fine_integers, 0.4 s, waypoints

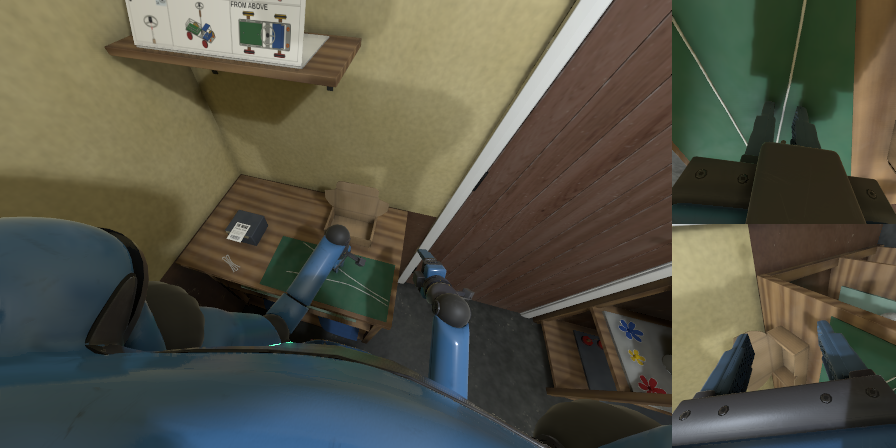R 452 -175 159, 78 14 -61, -60 -11 -79, 70. L 440 97 15, 0 0 -100, 90 -43 0, 22. Base. Head 14 56. Camera 97 17 825, 54 14 -83, 24 -97 0
45240,-17531,15931,-18000,15008,-7388,7000,44031,9681,1500,26606,16704,6,2212,0,0,0,2435,9759

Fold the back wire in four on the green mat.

45355,-17538,15862,-18010,15018,-7373,7000,44009,9780,1076,26592,16701,4,6,17,-2,-5,2431,9760
